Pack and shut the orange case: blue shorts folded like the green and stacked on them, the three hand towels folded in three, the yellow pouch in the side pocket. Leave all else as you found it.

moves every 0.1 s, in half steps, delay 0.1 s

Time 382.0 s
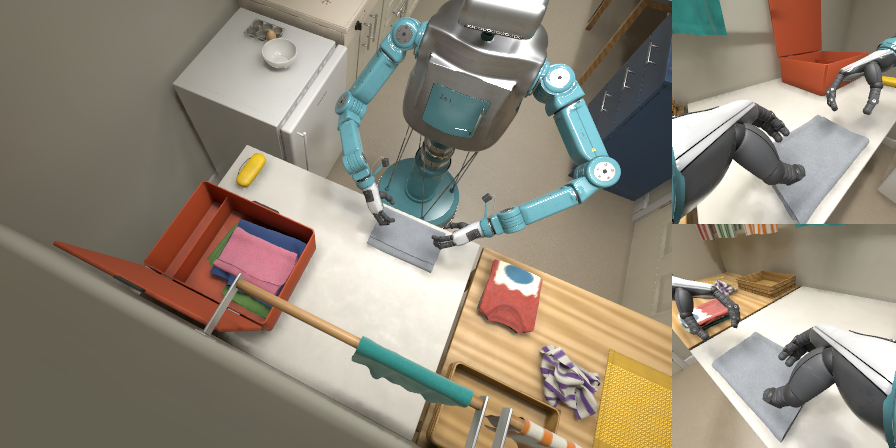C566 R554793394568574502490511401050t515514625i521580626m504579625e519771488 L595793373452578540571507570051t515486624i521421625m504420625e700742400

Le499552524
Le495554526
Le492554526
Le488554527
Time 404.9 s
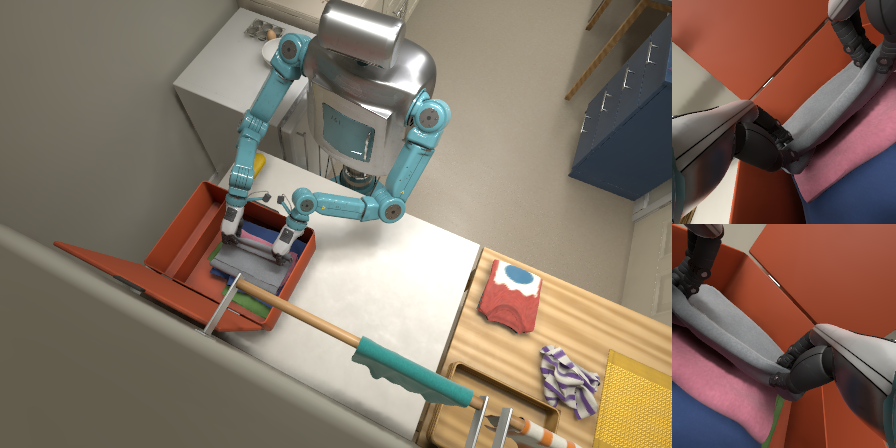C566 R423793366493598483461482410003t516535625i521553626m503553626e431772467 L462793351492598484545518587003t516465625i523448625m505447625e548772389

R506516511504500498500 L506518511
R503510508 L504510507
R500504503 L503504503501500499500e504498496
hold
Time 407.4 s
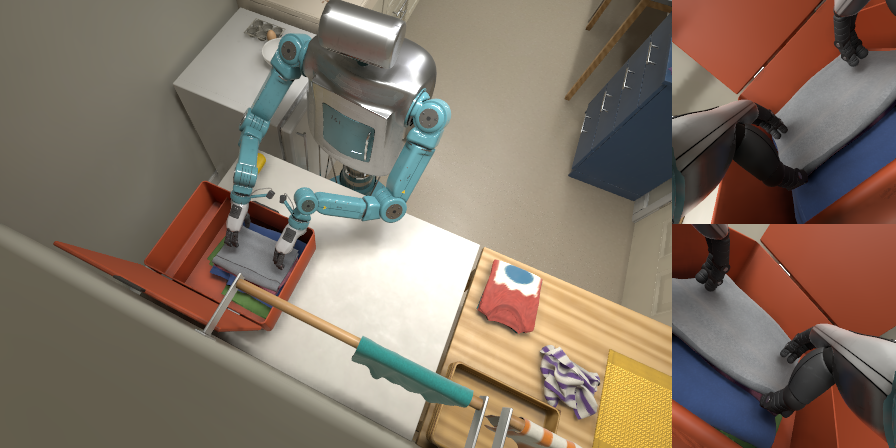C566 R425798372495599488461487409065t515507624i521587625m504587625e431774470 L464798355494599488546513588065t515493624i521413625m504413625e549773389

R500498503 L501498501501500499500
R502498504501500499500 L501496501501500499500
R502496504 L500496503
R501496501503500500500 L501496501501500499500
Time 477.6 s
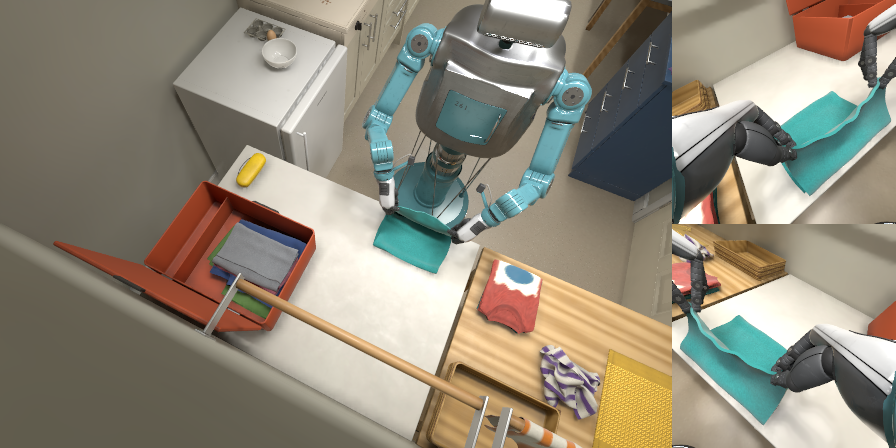C566 R557791394542591505477516404000t515538625i522549625m505549626e543778477 L603791372478591536560483578000t515460625i522449626m502452625e677778414

R486526471513500495500e479474475 L486526471511498494500e493474469
R483526471513502495500e485474472 L488526469511498494500e489474471
R486528471511502494500e493476469 L486528471511500494500e479476475
R488532472511500494500e493476472 L485532472513500495500e481476477
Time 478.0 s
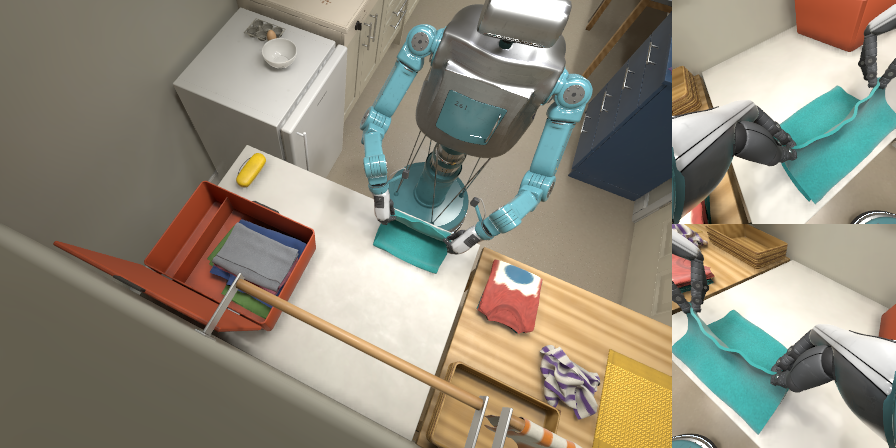C566 R554796388546588513477526406000t515538625i522549625m505549626e540772471 L600796366482588544558474577000t515460625i522449626m502452625e674773408

R486538474511500494500e491474472 L486538474511500494500e486472474
R485540472510500495500e496474469 L488540472510500495500e488470472
R488538475510500495500e505476469 L489538473510500495500e485470475
R492524485e505484480 L494524483e490480485
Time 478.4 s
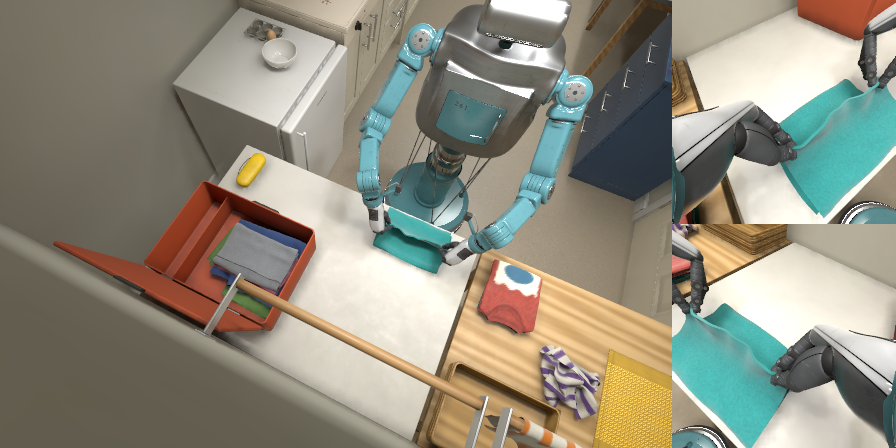C566 R551804382549585521479535409000t515538625i522549625m505549626e540767465 L597804361485585551558465574000t515460625i522449626m502452625e670766402

R497510494
hold
hold
hold
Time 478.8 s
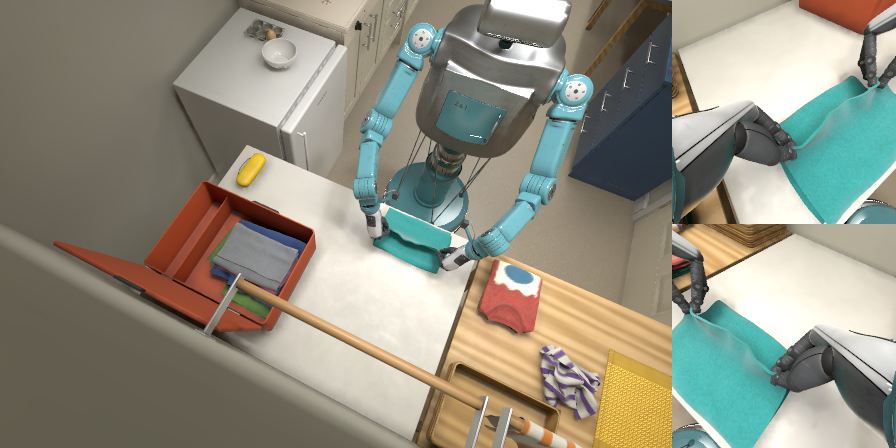C566 R551806381550584522479536409000t515538625i522549625m505549626e540766464 L597806359486584553557464573000t515460625i522449626m502452625e670765402

hold
L500500500
hold
R498504496503500500500 L498504496501500499500
R496508493504500498500 L496508493504500498500
R495510490504500498500 L495510490504500498500
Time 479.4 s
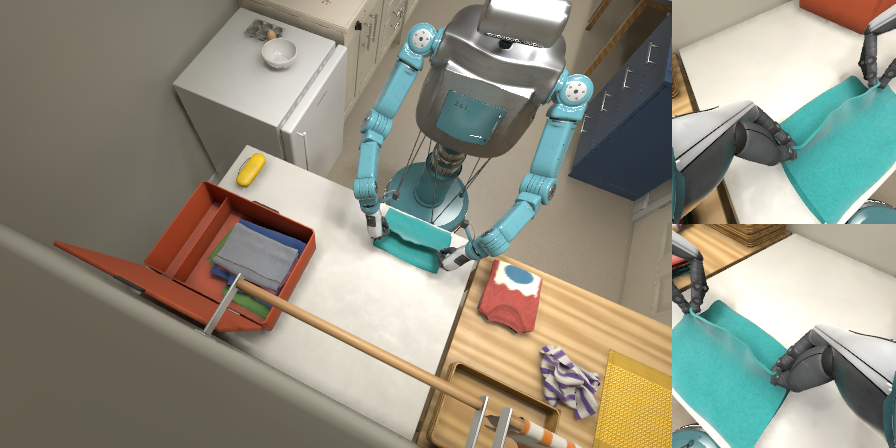C566 R550807381550584523479537410000t515538625i522549625m505549626e540765463 L597807359486584553557463573000t515460625i522449626m502452625e669764401

R495510490504500498500 L495512490504500498500
R498506493 L497508494
R498502496
hold
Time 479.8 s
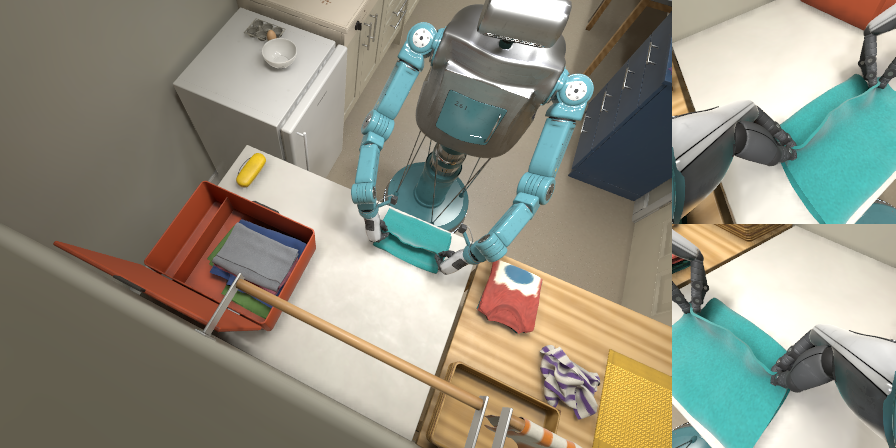C566 R550808379551582525480540410000t515538625i522549625m505549626e541763460 L596809357487582555557461572000t515460625i522449626m502452625e666763400

hold
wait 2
L500500497
R499500499t503522490i498490495m500497496 L498498496t503478490i498513494m502502497
R498498496t501498498i500513502m499510498 Lt501503498i500490501m501485501
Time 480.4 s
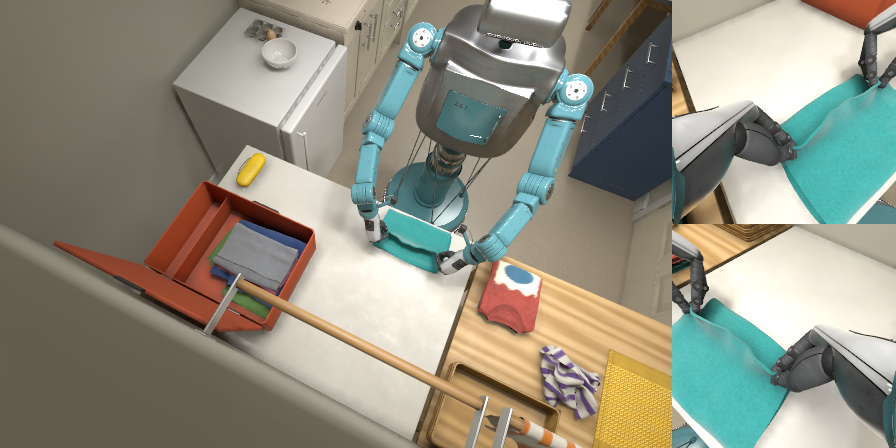C566 R549808379551583525479539410000t515538625i522549625m505549626e541763460 L596808357487582555557461572000t515460625i521448626m502451625e666762400

R498498496t500478500i500529502m499526501 L497498497t500521500i500474501m500476501
R498498496499500501500t501474500i500526500m500524500 L498498496t501525500i500475500m501475501
R498498496i499517499m500516500 L498498496497500500500t500524500i500483498m501485499
R498498496t500491499i500508498m500510499 L498498496t500512499i500492498m501490499
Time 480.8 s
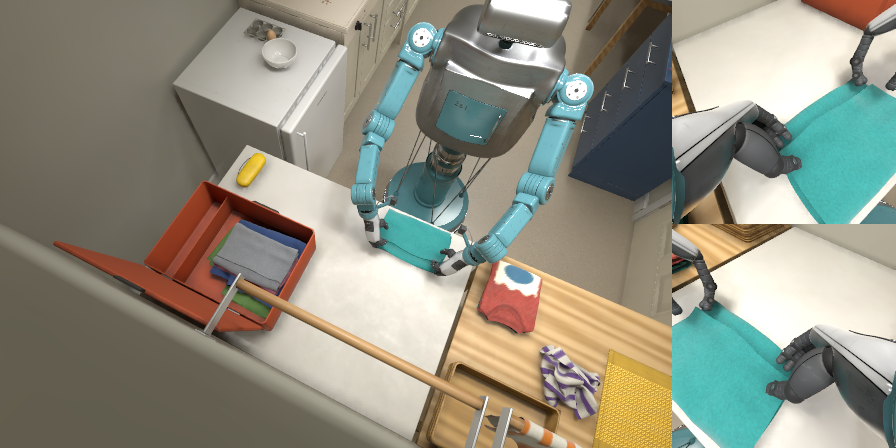C566 R549808378550583524479539410044t515516625i521575626m504574625e541762459 L595808356487583555557461573042t515482625i521424626m504426625e666762400

Ri500504499 Lt500504500
R497498497 L498498496
R496496496497500500500 L497498497
R496490493 L496490493499500501500
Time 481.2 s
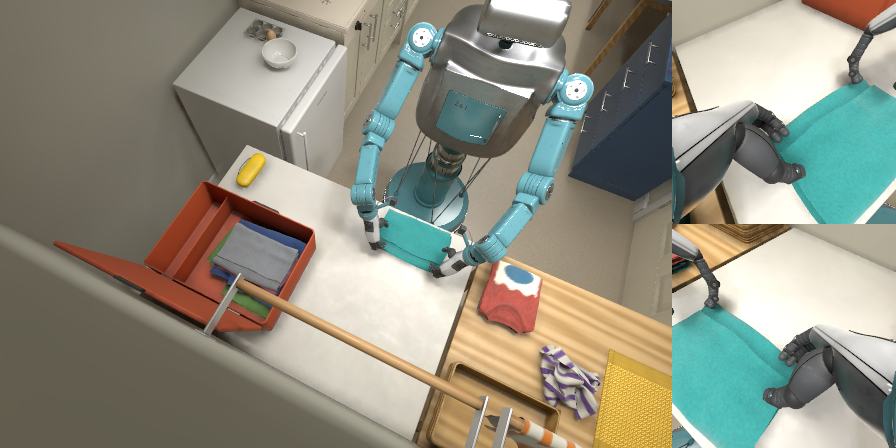C566 R549807377550583524479538410050t515514624i521579625m504579625e541762459 L595808355487583554557462573050t515486625i521421625m504421625e665761400

R497486492496500502500 L497484492496500502500
R497480489496500502500 L495480490494500503500
R497480492494500503500 L497482492494500503500
R501474501490502505500 L499474501490500505500
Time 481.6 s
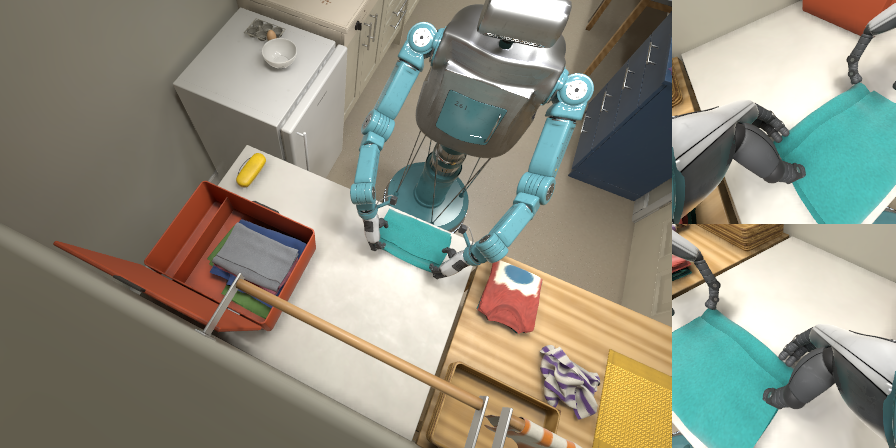C566 R548804375549584521479535409051t515514624i521579625m504579625e541761458 L594804354485585551557465574050t515486625i521421625m504421625e665760399

R506470514485500508500 L506468514486500506500
R511464521483500509500 L509464522483500509500
R514466524482500508500 L511466524483500509500
R519472532480500509500 L511472535480500509500
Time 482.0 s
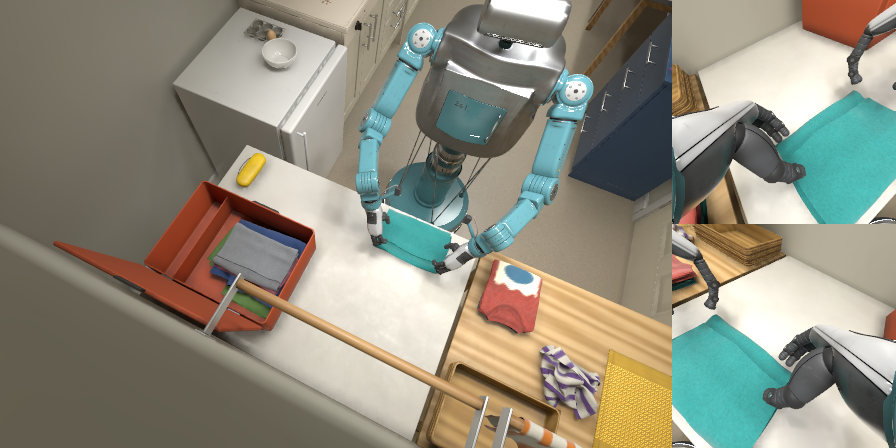C566 R550797378544589510476523405051t515514624i521579625m504579625e539767466 L595797357480589541559477577050t515486625i521421625m504421625e673766402

R525478543476500511500 L516478548476500511500
R530480550475500512500 L519480556475500512500
R531482548476498511500 L519482553476500514500
R521490530486498506500 L511490535485500508500
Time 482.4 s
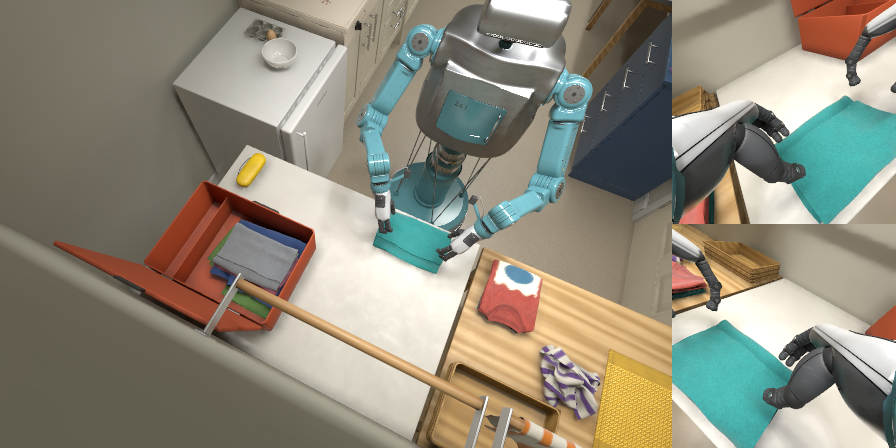C566 R555793387536593494475504403051t515514624i521579625m504579625e538776480 L599793367473593525560496580050t515486625i521421625m504421625e684775409

hold
hold
hold
R500498500499500499500
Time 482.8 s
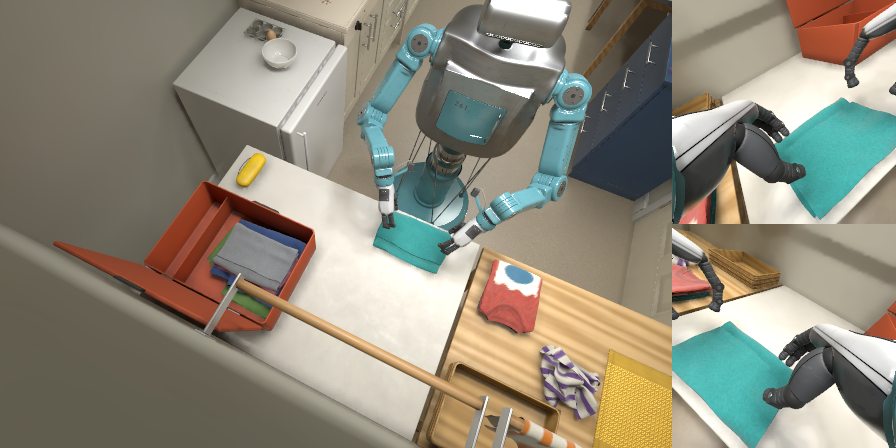C566 R556793388536593493476502403051t515514624i521579625m504579625e538777482 L599793368472593522560499580050t515486625i521421625m504421625e686776411

hold
R500500500500500500500
R504506504497502506500t500495500i500505500m500506500 L503504506494500500500t500505499i500495500m500495500
R510514515492504514500t500490500i500510500m500510500 L506514517484498499500t500510499i500490500m500490500
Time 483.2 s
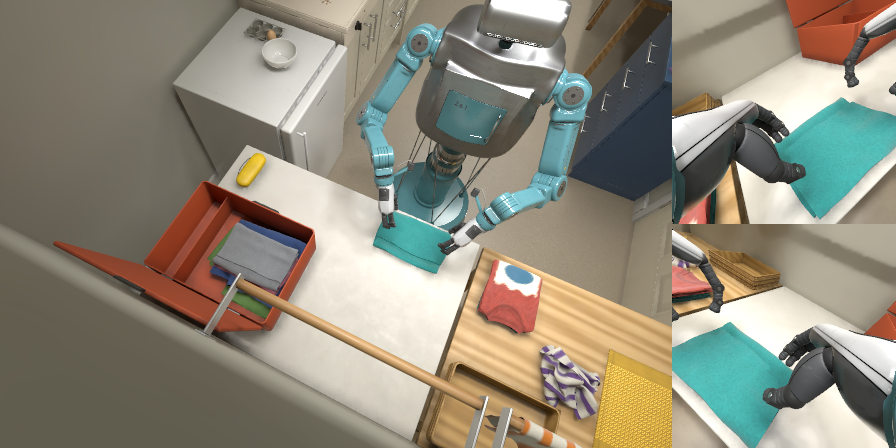C566 R556793389535593491475500403052t515513624i521580625m504580625e538777483 L599793368472594521560500580052t515487625i521420625m504420625e686776411

R516520524488504519500 L509522525477496498500
R518524525485504522500 L511522529474496498500t500506500
R519524523485504522500 L508522529474496498500
R518524525485504522500 L508524529474496498500
